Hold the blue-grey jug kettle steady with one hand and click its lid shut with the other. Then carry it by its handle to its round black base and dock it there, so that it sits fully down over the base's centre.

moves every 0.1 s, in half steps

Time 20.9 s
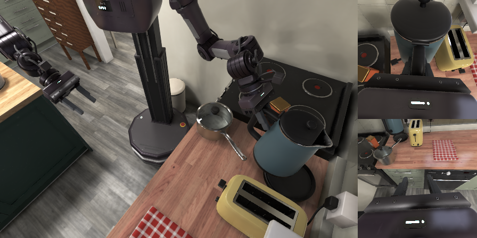C553 R415625360572557461452500412050e318551438 L570632336547573451428500430024e528624442

L573516457494494495500e592440501
L560532465e578444508
L542544475e559454507
L528548483e542462506
L516538491
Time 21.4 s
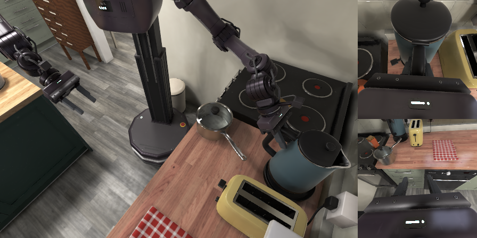C553 R415625360572557461452500412050e317551438 L583646328548573452430500429024e544613442

L509520495
L504500499
hold
hold
hold
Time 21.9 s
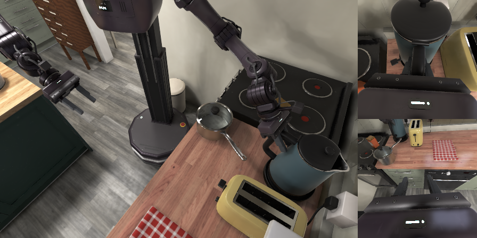C553 R415625360572557461452500412050e317551438 L584649327548574453430500429024e545612442

hold
hold
L496486501
R494498506 L494482502
L493482504
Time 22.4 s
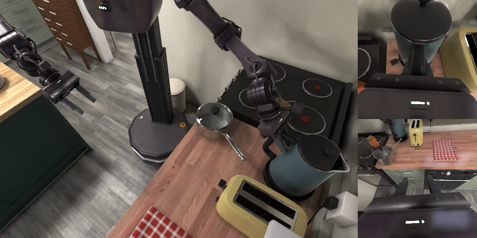C553 R415625360572557461452500412050e317551438 L584649327548574452430500429024e545612442

hold
L497488505494498494500
hold
L499488502494500494500
L501492504
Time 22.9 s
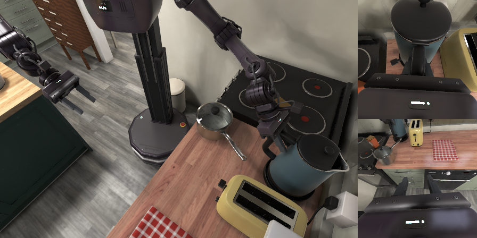C553 R415625360572557461452500412050e317551439 L584649327549573452430500428024e545612442

L502498508
L500506508
L500508506
L499506502
L497504503
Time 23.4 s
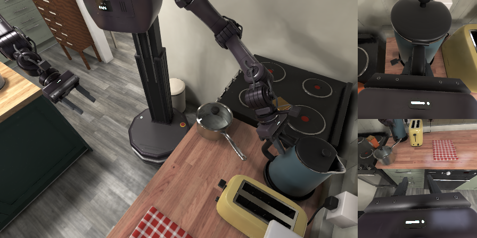C553 R415625360572557461452500412050e317551439 L584654327549572452430500428024e546611443

L497498503
hold
hold
hold
L499498502500500500526
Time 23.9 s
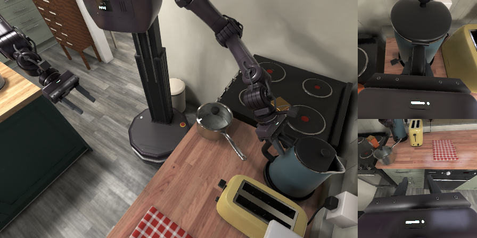C553 R414625360572557461452500412050e317551438 L584654327550571451430500428024e547610444

hold
hold
R499498502
hold
hold
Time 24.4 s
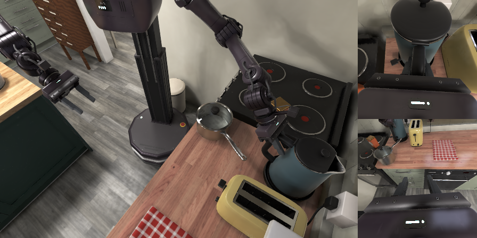C553 R414625361572557461452500412050e317551438 L584655327550571451430500428025e547610444

hold
hold
hold
hold
L497496505
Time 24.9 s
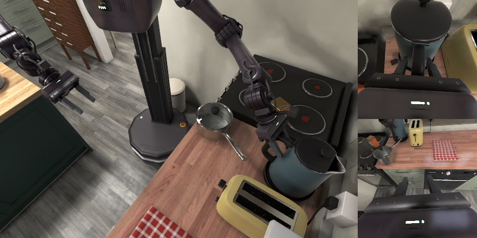C553 R414625361572557461452500412050e317551438 L584655327550571451430500428050e547610443

L493488511
L484478517
L473462527
L463448536
L458440542
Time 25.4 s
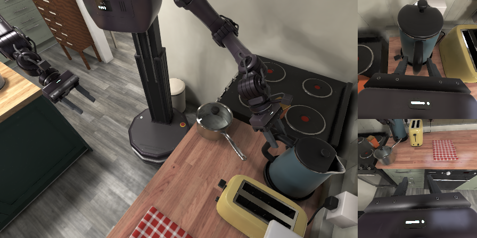C553 R414625361572557461452500412050e317551438 L578646334550571451430500428050e544613449

L457438543
L458440542
L462444539e450538492
L469454530e454534485
L479468521e459526481
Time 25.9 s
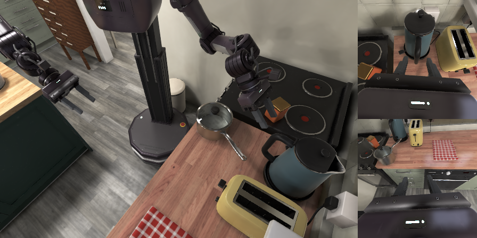C553 R414625361572557461452500412050e317551438 L568631343550571451430500428050e532622451

L489482512e475514487
Le493504492
L499498504
hold
L499498502
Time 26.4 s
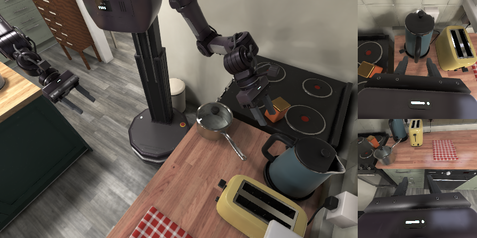C553 R414625361572557461452500412050e317551438 L567630344550571451430500428050e528624449

hold
hold
hold
hold
hold
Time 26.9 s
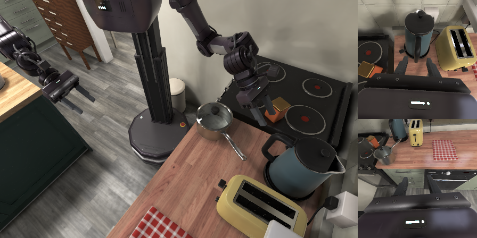C553 R414625361572557461452500412050e317551438 L567630344550571451430500428050e529624449

done
